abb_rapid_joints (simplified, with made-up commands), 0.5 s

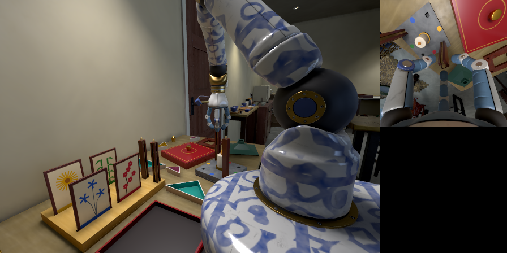R joints 13 35 -50 103 33 56 -4, 353 -349 187, 1 0 -100, 30 -95 1, 36, tips 0 -26 147, 23 13 147, -23 14 147. Torso joints 571. Base. Camera 93 342 364, 49 -84 -23, -87 -49 -3
MoveAbsJ [12.7,35.5,-50.1,103.5,32.9,56.2,-3.8], v10, fine, tool0;
g_MoveTo 36.1;
Set_thumb [0.0,-25.6,147.0];
Set_index [22.6,13.0,146.8];
Set_middle [-22.6,13.7,147.2];
Set_torso [570.6];
Set_base [0.0,0.0,0.0];

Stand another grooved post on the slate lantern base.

MoveAbsJ [-1.8,28.1,-52.5,102.4,25.2,61.6,1.9], v300, fine, tool0;
g_MoveTo 36.0;
Set_thumb [0.0,-25.7,147.0];
Set_index [22.4,12.4,146.8];
Set_middle [-23.4,14.5,147.1];
